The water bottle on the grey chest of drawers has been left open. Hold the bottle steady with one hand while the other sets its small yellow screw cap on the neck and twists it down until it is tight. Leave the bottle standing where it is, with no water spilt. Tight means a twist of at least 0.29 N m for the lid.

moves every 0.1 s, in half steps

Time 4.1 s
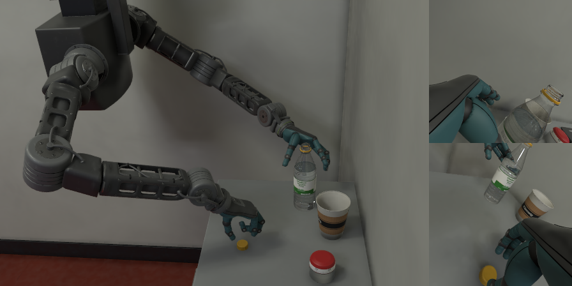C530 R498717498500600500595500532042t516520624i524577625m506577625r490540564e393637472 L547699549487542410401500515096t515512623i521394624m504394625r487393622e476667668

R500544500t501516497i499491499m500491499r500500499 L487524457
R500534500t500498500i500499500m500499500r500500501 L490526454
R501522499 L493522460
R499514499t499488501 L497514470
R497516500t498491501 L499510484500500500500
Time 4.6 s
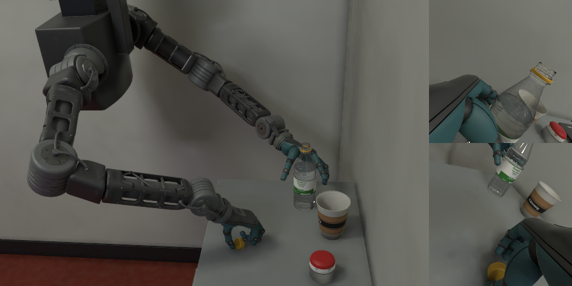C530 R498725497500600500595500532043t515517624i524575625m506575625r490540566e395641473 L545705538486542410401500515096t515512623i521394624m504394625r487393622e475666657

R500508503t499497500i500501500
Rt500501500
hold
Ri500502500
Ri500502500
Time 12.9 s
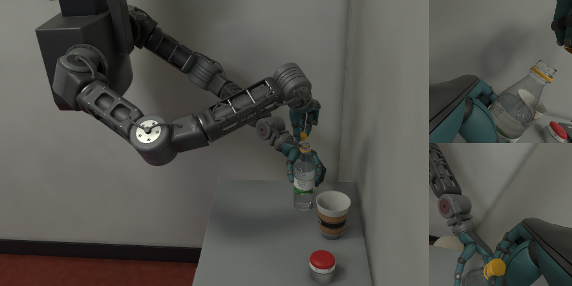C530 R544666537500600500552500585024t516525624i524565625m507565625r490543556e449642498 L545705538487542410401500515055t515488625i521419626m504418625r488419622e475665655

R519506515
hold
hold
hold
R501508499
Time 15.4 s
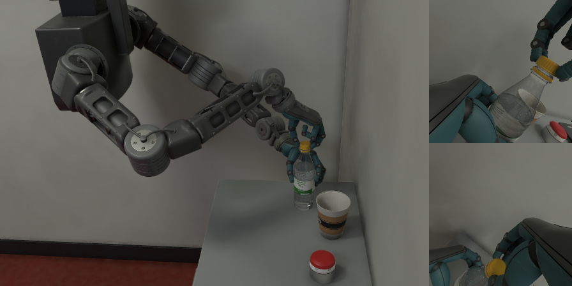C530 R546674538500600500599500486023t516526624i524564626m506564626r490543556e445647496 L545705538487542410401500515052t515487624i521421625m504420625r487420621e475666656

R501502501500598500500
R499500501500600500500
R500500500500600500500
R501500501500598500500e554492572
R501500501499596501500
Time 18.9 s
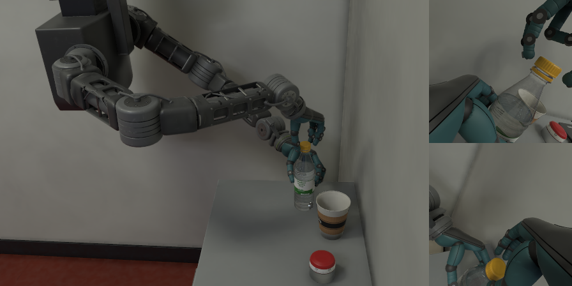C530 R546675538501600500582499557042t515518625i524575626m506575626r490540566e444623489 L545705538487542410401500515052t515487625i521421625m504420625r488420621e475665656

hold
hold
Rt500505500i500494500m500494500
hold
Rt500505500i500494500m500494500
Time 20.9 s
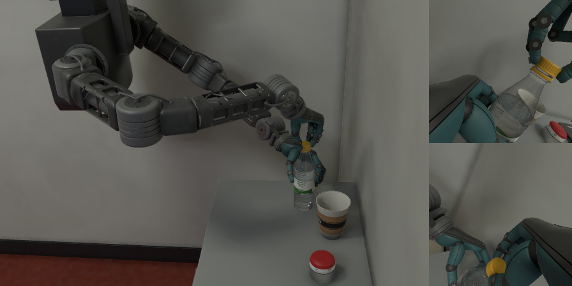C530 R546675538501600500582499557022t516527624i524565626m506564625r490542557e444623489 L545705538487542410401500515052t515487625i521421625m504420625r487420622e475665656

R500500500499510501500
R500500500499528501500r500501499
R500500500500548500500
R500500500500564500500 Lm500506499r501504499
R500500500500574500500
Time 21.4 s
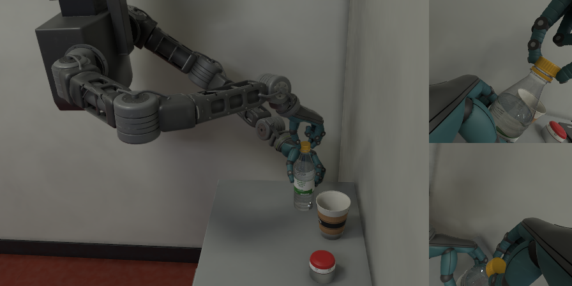C530 R546675538500600500597500524022t516527624i524565626m506564625r490543556e444621489 L545705538487542410401500515052t515487625i521421625m504420625r488421621e475665656

R500500500500584500500e511500512
R500500500499594499500
R501500501499598499500
R503498500499600499500
R503498500500602500500e556492560
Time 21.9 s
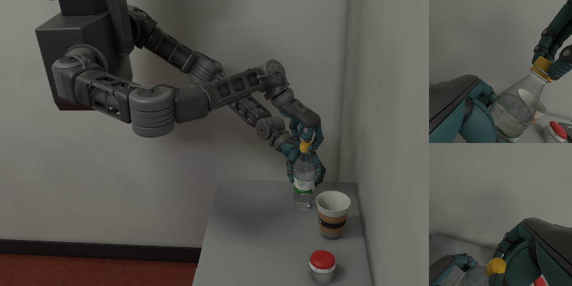C530 R546675538500600500587500451022t516527624i524565626m506564625r490543556e451621495 L545705538487542410401500515052t516487625i521421625m504420625r488421621e475665656

R501498501500598500500
R500498500500586500500e547488568
R500498500500572500500
R500498500499556501500
R501498501499544501500
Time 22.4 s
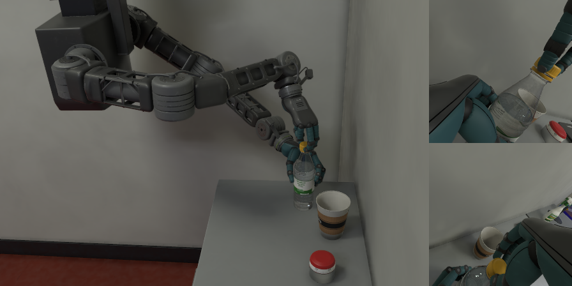C530 R546675538500600500530500405022t512527624i524564625m506565625r490543556e462620510 L545705538486542410401500515052t515487625i521421625m504420625r488421621e475665656

R501498501500538500500
R503498500500536500500
R501498499500532500500i497480492
R500498500500528500500t513540481
R500498500500522500500
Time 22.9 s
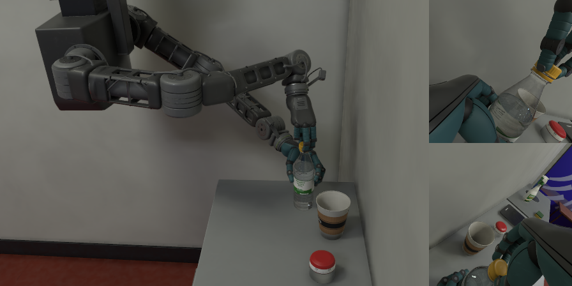C530 R547675538500600500503500400021t506528623i525562625m507566626r490543556e466622518 L545705538486542410401500515052t515487624i521421625m504420625r488420621e476665656

R501498501500514500500t517540481m498477489
R501496499500508500500
hold
Rt519540481
hold
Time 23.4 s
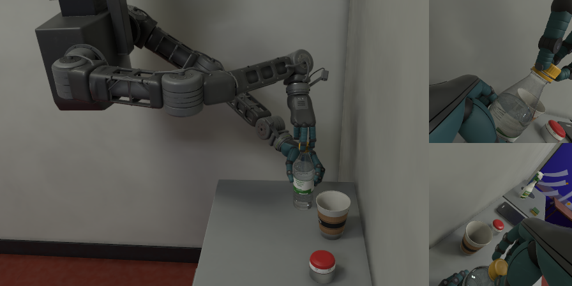C530 R547675538500600500499500400020t507528623i525562625m502565626r490543556e467622520 L544705538486542410401500516052t514487624i521420625m504419626r488420621e476664656

hold
R500498500t520540481i496480492
Rt519539482i496481492
R500498500500496500500t510520495i497491497m502490496
R501498499500486500500t499500500i499500500m500501500
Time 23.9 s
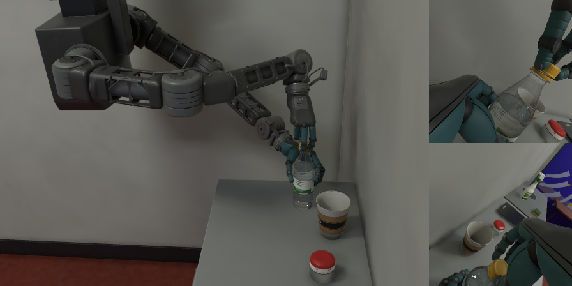C530 R547675538501600500502500400021t507527624i525562625m503565626r490543556e467622519 L544705538486542410401500516052t515486624i521420625m504419626r488420621e476664656

R500498497500480500500t499498500i500503500m499502500e492490480
R499498499499476501500t500497499i500505500m498504500
R499498501500472500500t504491500i500512500m500511500r500499503
R499500501500472500500t506492501i500512500m503508500r500498506
R499500499501474501500t506496501i499507500m503504500r500497507
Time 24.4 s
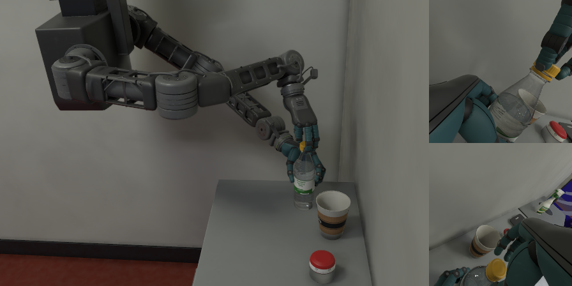C530 R546675538500600500525500403042t511518624i525575625m503575626r490541560e464620513 L545705538486542410401500515052t515487624i521420625m503419625r488420621e475665656

R500500500501478501500t504500501i499501500m503500500r500499506
R500500500500484500500t503501500r500500504
Rt502501500m502499500
hold
Rr500500501
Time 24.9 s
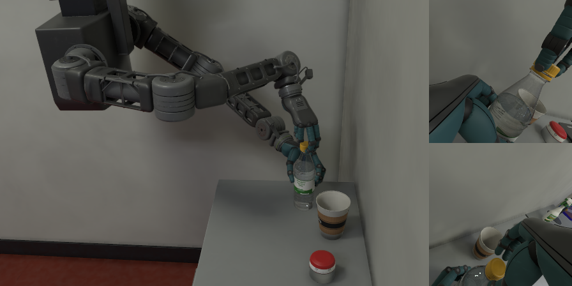C530 R546675538500600500534500406041t515519624i524575625m506574626r490541565e462620511 L545705538487542410401500515052t515487624i521420625m503419625r488420621e475665656

hold
hold
Rt500505500i500495500m500494500
hold
R501500499t500505500i500495500m500494500
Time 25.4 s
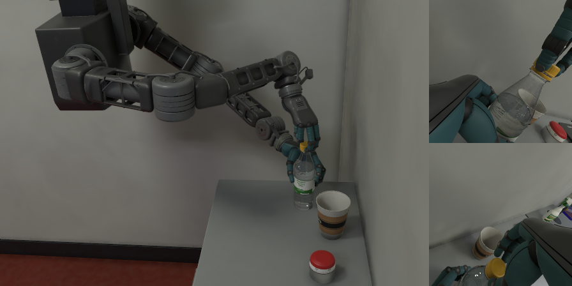C530 R546675538500600500534500406032t515523624i524570625m506569626r490540566e462620511 L545705538487542410401500515052t516487624i521420625m504419625r488420621e475665656

Rt500504500i500495500m500494500
Rt500504500i500495500m500494500
Rt500499500i500494500m500494499
Ri500494500m500499499
Rt501512497i499496498m500494497r500500499
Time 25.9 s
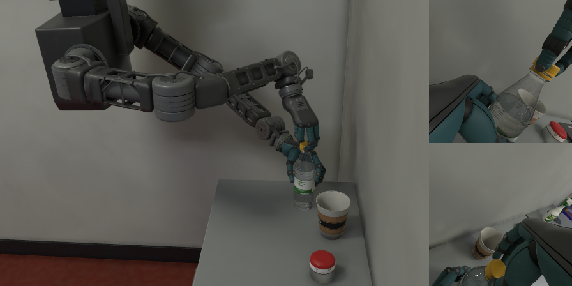C530 R546675538500600500534500406026t515522625i524564626m506564626r490540566e462620511 L545705538487542410401500515051t516487624i521421625m504419625r488421621e475665656

Rt503530491i498491496m499488495r500500497
Rt504534488i498488495m499486494
Rt503531489i498487496r500500497
Rt504531488i497485495m499484493r500500497
Rt504533487m499483492
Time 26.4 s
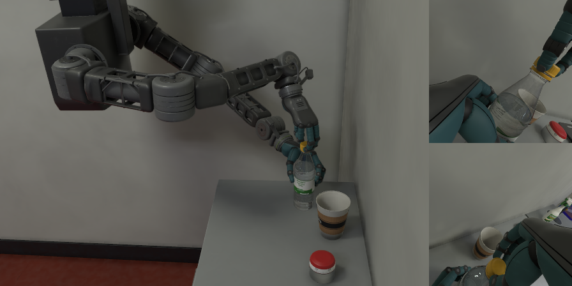C530 R546675538500600500534500406022t514527624i524565625m505564625r490541561e462620511 L545705538486542410401500515051t516487624i521421625m504419625r488421621e475665656

Ri497484494r500500497 Lr500503500
Rt505536485i498482494m500481492
Rt505539482i497480492m500480490r500501497
hold
Rr500501498
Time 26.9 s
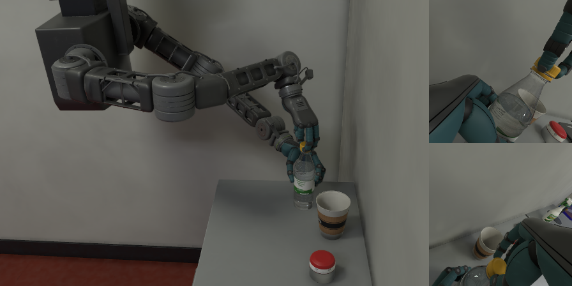C530 R546675538500600500534500406021t514528624i523565625m502563625r490542557e462620511 L545705538486542410401500515051t516487624i521421625m504419625r488420621e475665656

R500498500500504500500i498479492r500501498
R500498500500514500500
R500498500500522500500
R501498501500526500500
R501498499500524500500
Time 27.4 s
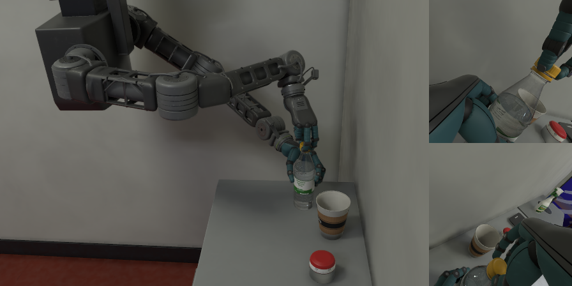C530 R546675538500600500519500402020t511528623i525564625m502563625r490542556e464621514 L545705538486542410401500515051t515486624i521421625m504419625r488420621e475665656

R500498500500520500500
R500498500500516500500e509492516
R500498500500510500500
Rt512538483m503479490r500501500
hold
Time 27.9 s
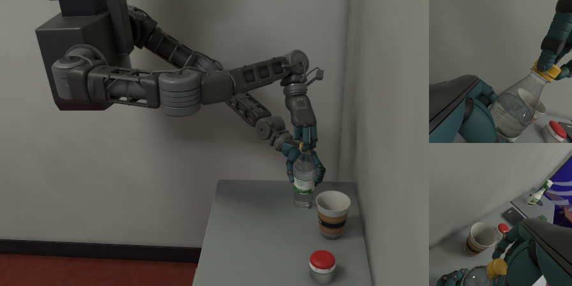C530 R546675538500600500510500401020t510528623i525563625m505564625r490543556e466620517 L545705538486542410401500515051t515486624i521421625m504419625r488420621e476665656

hold
hold
Rt512539482i495480492m499479490
hold
R503498500
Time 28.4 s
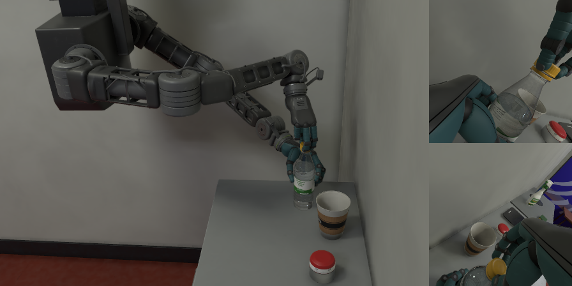C530 R546675538500600500510500401021t511527624i526563625m506564626r490543556e466620517 L545705538486542410401500515051t515486624i521420625m504419625r488420621e476665656

hold
Rt513539482
hold
hold
R499498499500512500500t513540481i494479491
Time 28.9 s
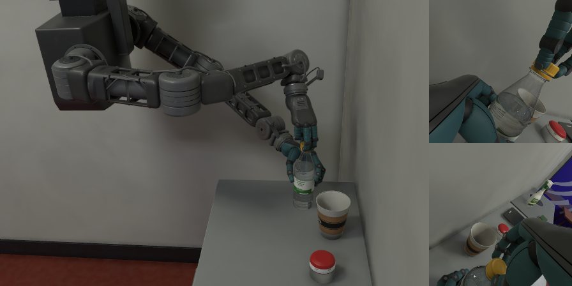C530 R547675538500600500510500400021t511527624i526564625m506564626r490543556e466620517 L545705538486542410401500515051t516486624i521420625m503419625r488420622e476665656

R499498499500522500500
R499498501500528500500
R499498501500526500500
R499498499500518500500t516540481i498479492
hold
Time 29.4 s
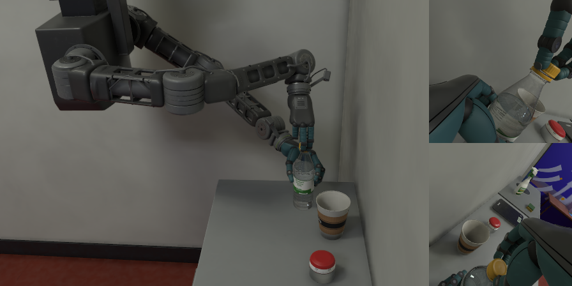C530 R546675538500600500492500400021t508527623i523564625m506564626r490543556e468622521 L544705538486542410401500516051t514486624i521420625m504419626r488420622e476665656

R500496500
Rt519540481m499479489
hold
hold
hold
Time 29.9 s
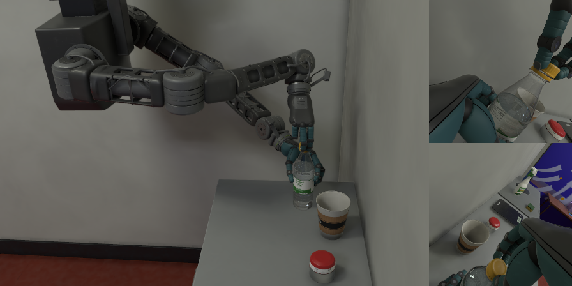C530 R546675538500600500492500400021t509527624i523564625m507564626r490543556e468622522 L544705538485542410401500516051t514486624i521420625m504419626r488420622e476664656

Rt519540480i497479491m498478489 Lt503478496m501508498
hold
R501496499
Rt520540480
hold
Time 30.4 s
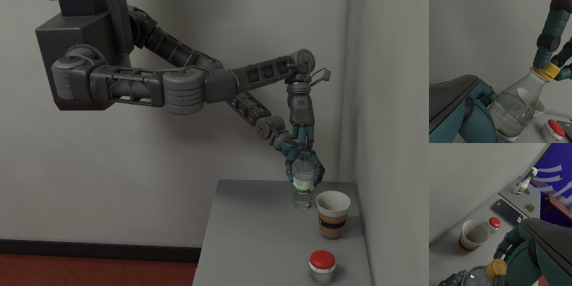C530 R546675538500600500492500400021t509527624i522564625m503563625r490543556e468622521 L544705538485542410401500516051t514485624i521420626m504419626r488419622e476664656

hold
R500496500500510500500
R500496500500516500500 Lt504478496
R500498500500514500500
hold
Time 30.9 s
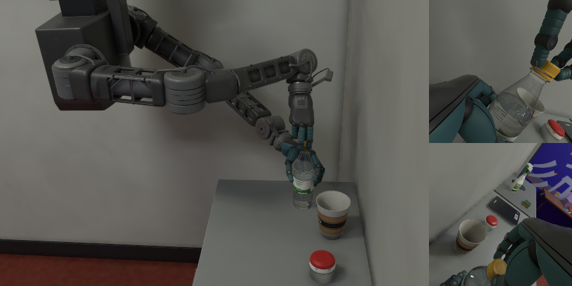C530 R546675538500600500486500401022t512527624i522564625m503564625r490543556e468622523 L544705538485542410401500516051t514485624i521420626m504418626r488419622e476664657

hold
Lt505478497i499514498
hold
hold
Rt511522493i499489496m501489495 Lt503489499i500507499m500504499r500502500
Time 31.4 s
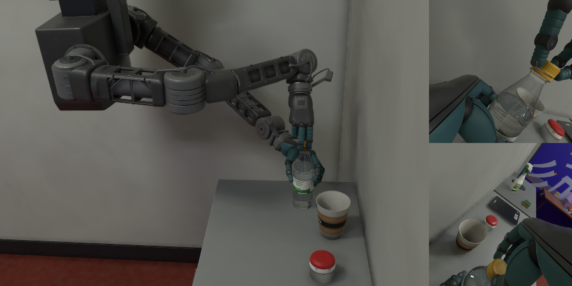C530 R546675538500600500486500401022t512527624i522564625m503564626r490543556e468622523 L544705538485542410401500516051t514486624i521420626m504419626r488419622e476664657

Rt499500500i500499500m500499500 Lt500499500i500499500m500499500r500499500
Rt501498500i500502500m500502500 Lt500502500i500498500m500498500r500498500
Rt503497500i499505500m499504500 Lt500503500i500496500m500496500r500496500
Rt505492500i500512500m500510499r500499502 Lt501510500i500490500m500490500r500490500
Rt505485500i500520500m501515500r500498506 Lt501523499i500479499m500479499r500479500
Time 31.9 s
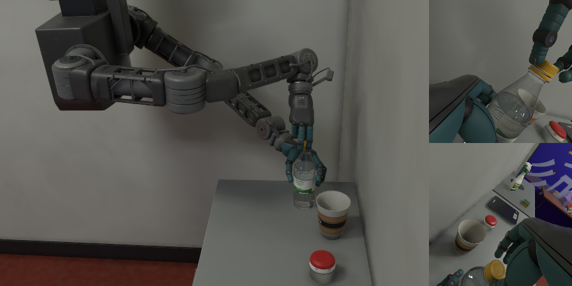C530 R546675538500600500485500401039t512518624i523573625m503572625r490543557e468622523 L545705538486542410401500515069t514494624i522411626m504409626r488410622e476665656

Rt504486500i501512500m502512500r500497507 Lt501522498i500480498m500481499r500483500
Rt502495500m502506500r500498506 Lt501513498r500490499
Rt500501500i501499500r500499504 Lt500504500i499496499r500495499
Rt500503500m501500499r500500503
Rt500502500 Lr500498500
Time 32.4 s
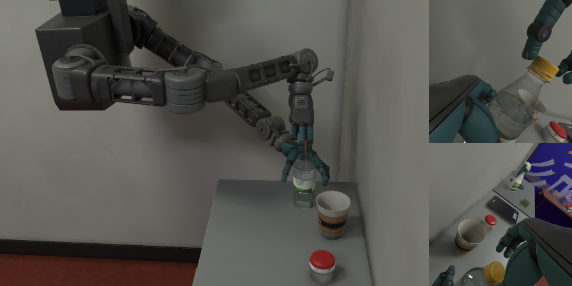C530 R546675538500600500485500401054t515511624i524581625m506581625r490540565e469622523 L545705538487542410401500515096t515512623i521394624m504394625r488394621e475665656

Rm501500500
hold
hold
hold
hold
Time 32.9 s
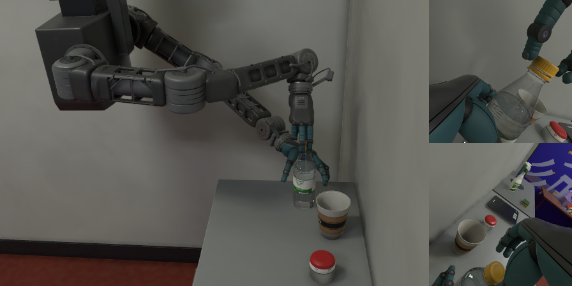C530 R546675538500600500485500401054t515512624i524581625m506581625r490540566e469622523 L545705538487542410401500515096t515512623i521394624m504394625r488393621e475665656

hold
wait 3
R500496500i500501500m500501500
R500488500
R500478500t500498500i500503500m500503500
R500470500e501472501
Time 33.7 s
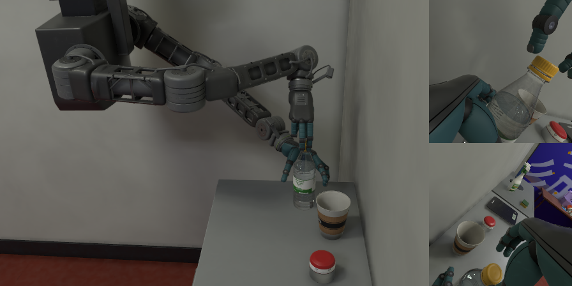C530 R546673538500600500485500401055t515512624i524582625m506582625r490540566e469621523 L545705538487542410401500515096t515512623i521394624m504394625r488393621e475665656

R500462500t500495500i500504500m500505500e501460501 L501500504
R501454499e500456503 L501498510
R500450500t500494500i500505500m500505500e497454503 L504496524
R500448500e497452506 L505494537
R501452501t500496500i500504500m500504500e494458505 L508488550
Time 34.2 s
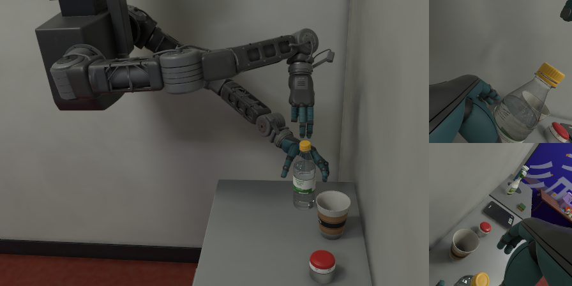C530 R546660538500600500485500401070t515504624i524589625m506589625r490540566e468610524 L546704544487542410401500515096t515512623i521394624m504394625r488393621e475666660

R500466500m500502500e497468506 L510488560
R500482500 L507490562
R500492500 L505490555
L504492543
L505494528
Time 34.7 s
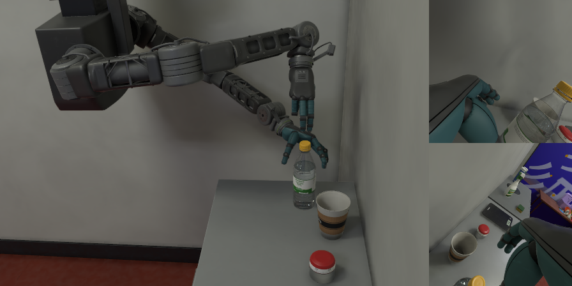C530 R546656538500600500485500401073t515503624i524591625m507591625r490540566e468605525 L548702557487542410401500515096t515512623i521394624m504394625r488393621e476667675

L502496517
hold
hold
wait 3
R499502501
hold
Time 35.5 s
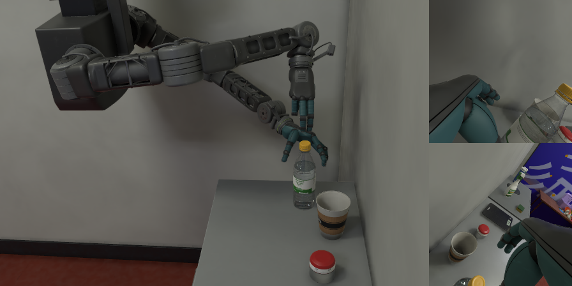C530 R546656538500600500485500401073t515503624i524591625m507591625r490540566e468605525 L548702559487542410401500515096t515512623i521394624m504394625r488393621e477667677

hold
hold
hold
hold
hold
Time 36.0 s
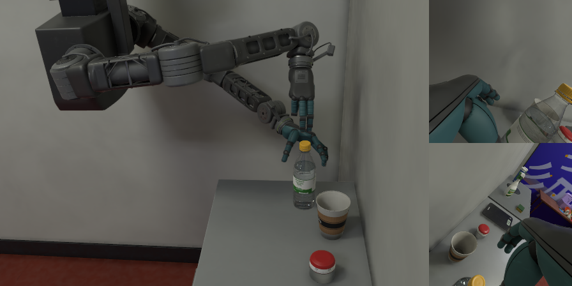C530 R546656538500600500485500401073t515503624i524591625m507591625r490540566e468605525 L548702559487542410401500515096t515512623i521394624m504394625r488393621e477666677

hold
hold
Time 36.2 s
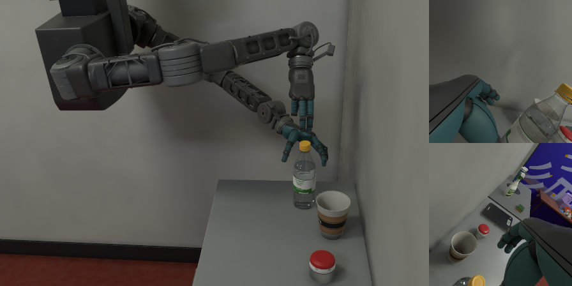C530 R546656538500600500485500401073t515503624i524591625m507591625r490540566e468605525 L548702559487542410401500515096t515512623i521394624m504394625r488393621e477667677

hold
hold
hold
hold
hold
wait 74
done
